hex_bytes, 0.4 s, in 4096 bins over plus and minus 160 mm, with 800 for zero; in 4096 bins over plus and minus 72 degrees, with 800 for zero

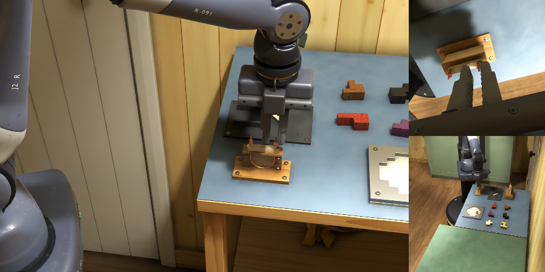R 89 630 731, 0 100 0, 98 0 -18, 13. Camera 716, -3 65 76, 100 4 0

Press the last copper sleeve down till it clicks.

80377049480080080083F
